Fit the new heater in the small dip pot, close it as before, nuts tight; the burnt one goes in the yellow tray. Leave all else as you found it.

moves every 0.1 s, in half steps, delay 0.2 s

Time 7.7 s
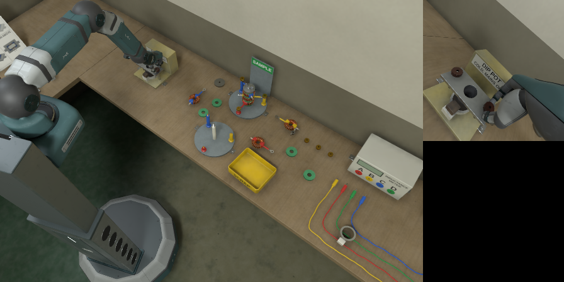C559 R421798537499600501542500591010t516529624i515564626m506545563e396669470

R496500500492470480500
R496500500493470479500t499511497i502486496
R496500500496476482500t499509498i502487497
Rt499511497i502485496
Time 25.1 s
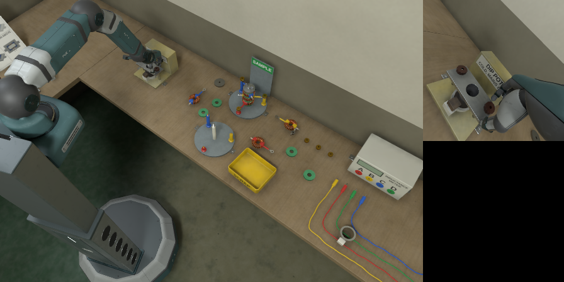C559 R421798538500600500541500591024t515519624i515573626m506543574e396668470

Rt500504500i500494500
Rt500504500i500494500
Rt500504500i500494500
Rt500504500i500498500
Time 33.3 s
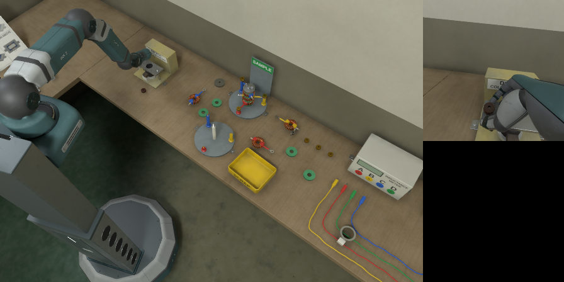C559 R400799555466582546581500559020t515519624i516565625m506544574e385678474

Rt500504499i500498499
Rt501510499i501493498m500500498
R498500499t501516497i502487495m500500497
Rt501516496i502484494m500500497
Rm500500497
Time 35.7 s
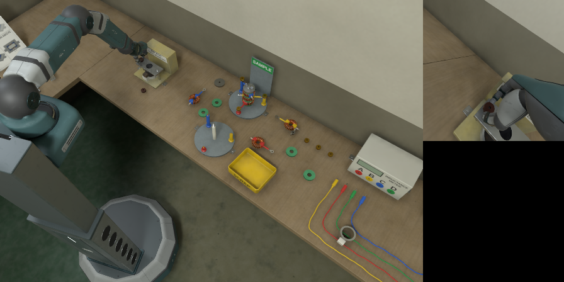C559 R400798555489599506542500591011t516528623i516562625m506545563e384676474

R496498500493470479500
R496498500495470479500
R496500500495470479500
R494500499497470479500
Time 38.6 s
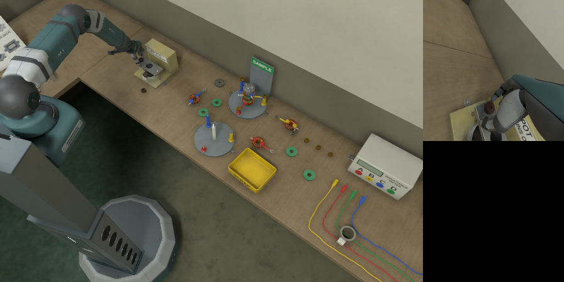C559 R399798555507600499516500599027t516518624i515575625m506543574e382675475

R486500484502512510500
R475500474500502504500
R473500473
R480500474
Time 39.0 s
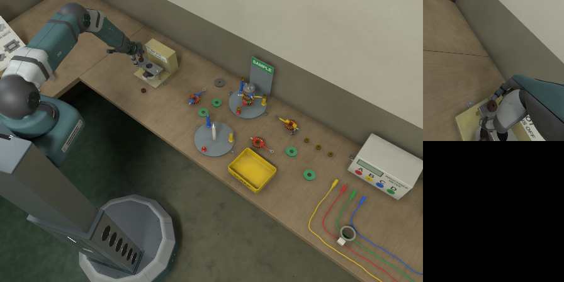C559 R395798551500600500523500597029t516518624i515579625m506543574e381672475

R492500476i500495500
R504500475i499495500
R516500481500502500500i499496500
R525500486500504500500
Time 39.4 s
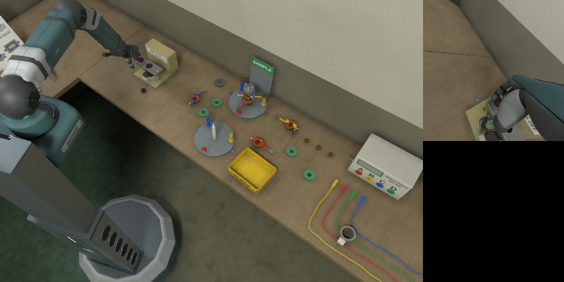C559 R393798547500600500523500597027t516518624i516577626m506543574e381669475

R536502491500506500500
R539500502500506500500i498503500
R536502514500506500500i497507500
R527502522i497510501
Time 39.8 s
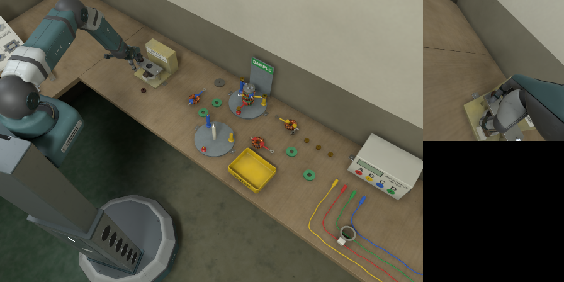C559 R399798545500600500526500596022t516518624i516566624m506543574e383669475

R514502525i498513501
R500502527500498500500i499515502
R487502522500496500500i499511501
R475500514500494500500i500505500
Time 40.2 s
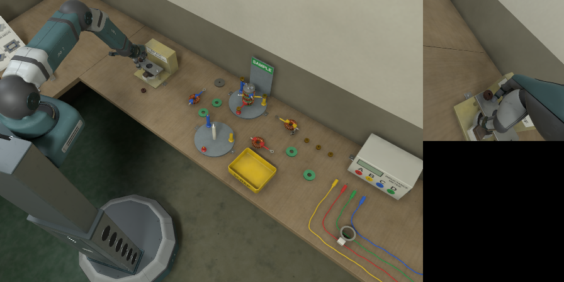C559 R401798550500600500527500596029t516518624i514579626m506543574e384672474

R473498504i501501500
R472498497500496500500i501497500
R474500489500496500500i502494500
R478500482i501492500
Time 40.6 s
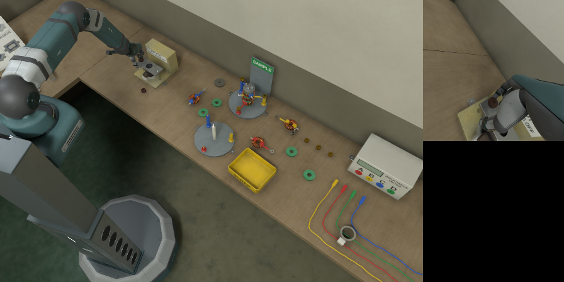C559 R395798551500600500524500597031t516518624i514583626m506543574e381672475

R491500478i501492500
R503500477i500493499
R516500481500502500500i500495499
R527500487500506500500
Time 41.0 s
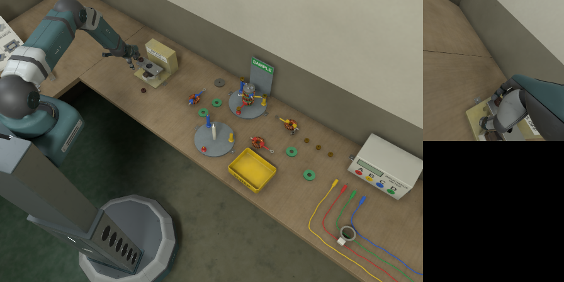C559 R393798547500600500523500597028t516518624i516576626m506543574e381669475

R535500493
R537500503500506500500i498503501
R533500514i498507501
R527502522499504502500i497511502
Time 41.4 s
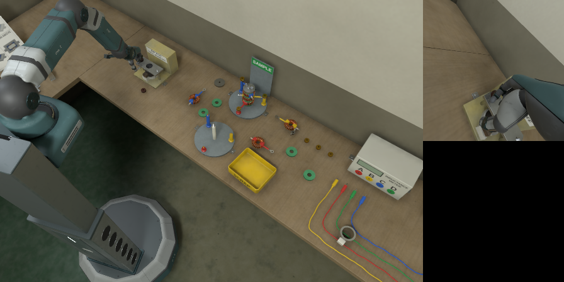C559 R398798545500600500526499597022t516518624i517566624m506543574e383669475

R514502525i498514502
R500502527500500500500i498516502
R487502522500496500500i499512500
R477498515500494500500i500506500
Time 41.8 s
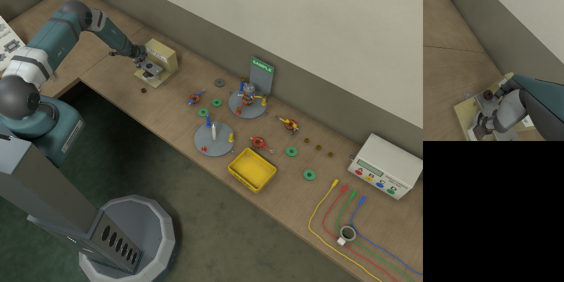C559 R402798549500600500527500596028t516518624i514577626m506543574e384671474

R472498506500494500500i501499500
R471498499i502495500
R474500489500496500500i502493500
R479500480i501491500
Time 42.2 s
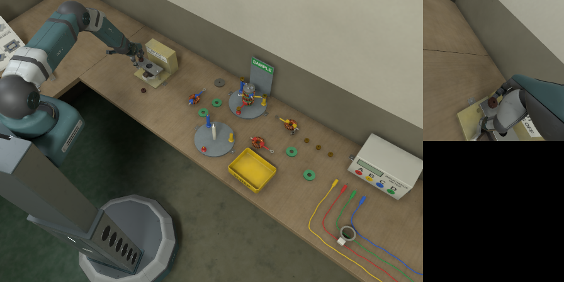C559 R395798551500600500524500597030t516518624i515582626m506543574e381672475

R489500477i501491499
R503500477500502500500i500492499
R516500481500504500500
R524500488500504500500
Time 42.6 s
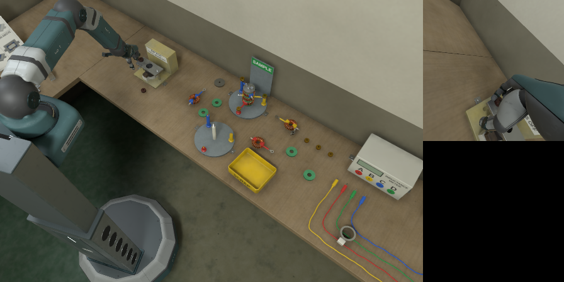C559 R393798547500600500523500597026t516518624i516574625m506543574e381669475

R532500494500506500500i499501500
R537500503500506500500i498504501
R534502513500506500500i498508501
R526502520i498511502
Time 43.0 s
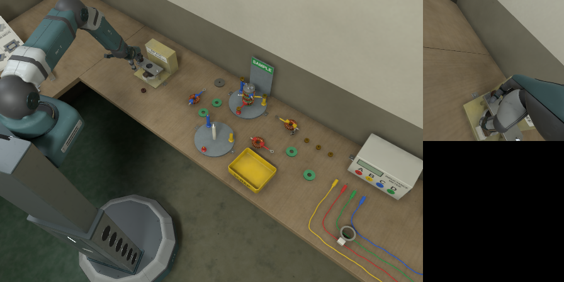C559 R398798545500600500526500597022t516518624i516566624m506543574e383669475

R514502516i498514502
Ri498514501
Ri499510500
Ri500505500
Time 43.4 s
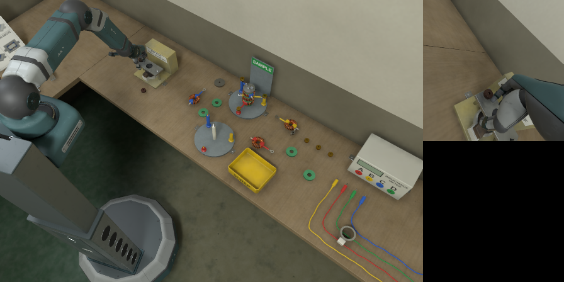C559 R402798548500600500528500596028t516518624i514577626m506543574e385670474

R501500503i501500500
R497500510i501496500
R494502517500498500500i501495500
R485500517500496500500i501496500
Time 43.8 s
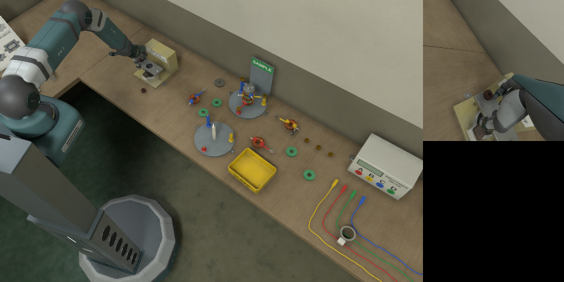C559 R401798549500600500527500596029t516518624i514579625m506543574e384671474

R478500513500496500500i501497500
R470500505500496500500i501496500
R466500496500494500500i501495500
R469500486i502493499
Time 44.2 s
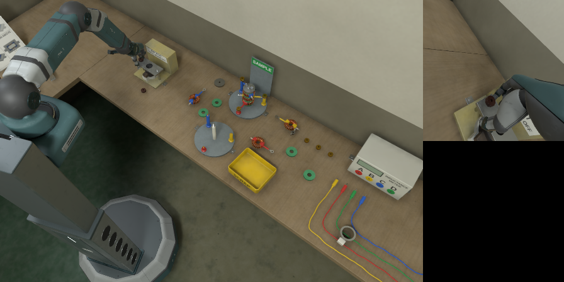C559 R398798552500600500525500597029t516518624i514580626m506543574e382672475

R477500479i502491499
R490500475i501491499
R502500474i500493499
R514500480500502500500i499497500
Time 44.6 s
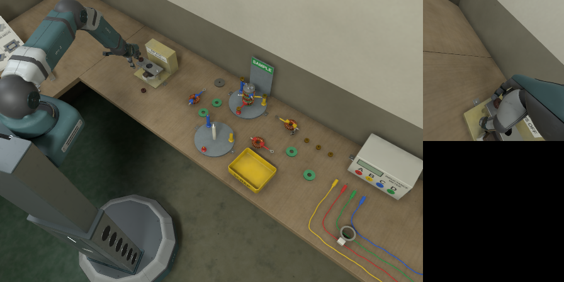C559 R393798548500600500523500597026t516518624i516574625m506543574e380670475

R524500488500504500500
R531500496500506500500i499502500
R534500504499506502500i498506501
R531502514i498509501
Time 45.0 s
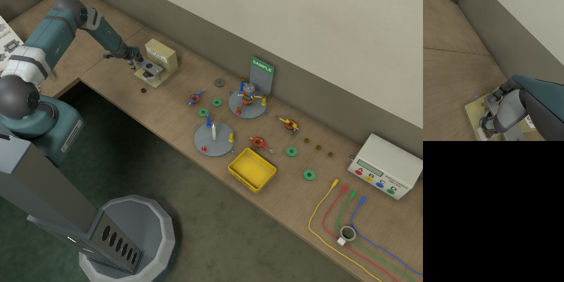C559 R397798545500600500525499597022t516518624i517566624m506543574e383668475

R525502522500504500500i498512502
R512502526i498515502
R500502527500498500500i498516502
R485502521i499512500
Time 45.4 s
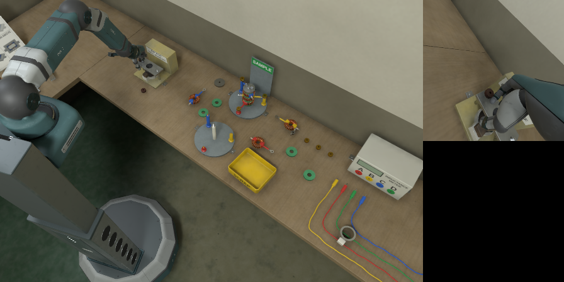C559 R402798548500600500528500596025t516518624i515572625m506543574e385671474

R475500514500496500500i500504500
R471498503500494500500i501496500
R472500497500494500500i501493500
R474500489500496500500i502492500
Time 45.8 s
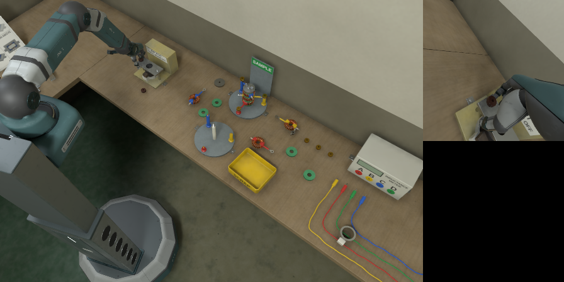C559 R397798551500600500524500597031t516518624i514583626m506543574e382672475

R479500480i502491499
R490500475i502490499
R502502474i500491499
R516500481500504500500i500495500
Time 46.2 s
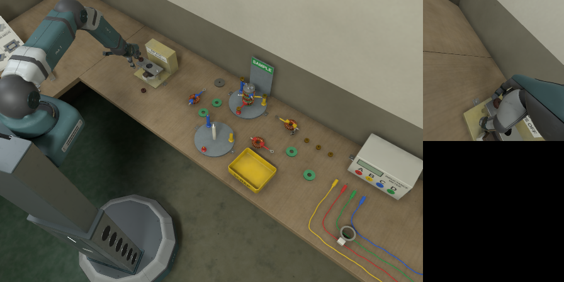C559 R393798548500600500523500597027t516518624i516576625m506543574e380670475

R524500488i499498500
R531500496500506500500i499501500
R535500502500506500500i498505501
R534502513500506500500i498508501
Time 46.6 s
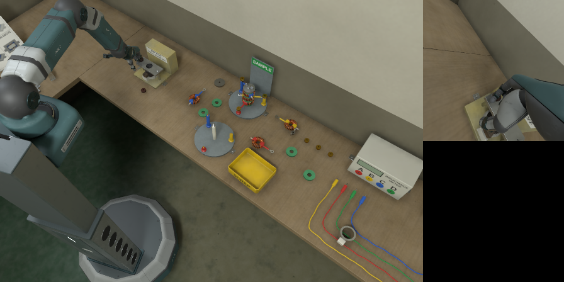C559 R397798545500600500525500597022t516518624i517565624m506543574e382668475

R526502520i497512502
R512502526i498514502
R497502528i498515501
R487502522500496500500i499511500
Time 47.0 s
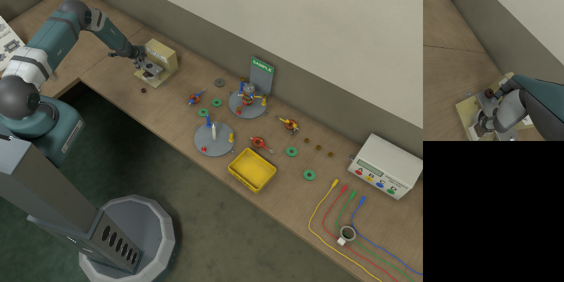C559 R402798548500600500527500596025t516518624i514572625m506543574e385670474

R477500515i500506500
R471498504500494500500i501501500
R470500496i502495500
R474500489500496500500i502493500
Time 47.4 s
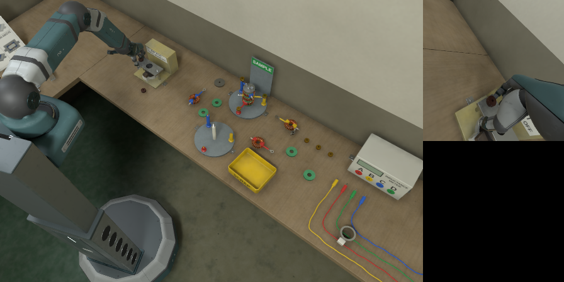C559 R398798551500600500525500597031t516518624i514583625m506543574e382672475

R479500483i501491500
R491500478i500491499
R503500477i500493499
R516500481500504500500i500495499
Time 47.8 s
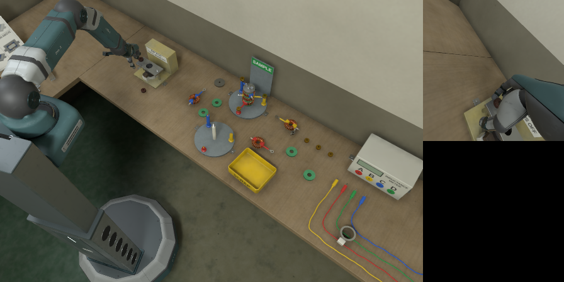C559 R393798548500600500523500597028t516518624i516577625m506543574e380670475

R527500487500506500500i499497500
R535500493500506500500
R537500503500506500500i498505501
R533502514i498509501
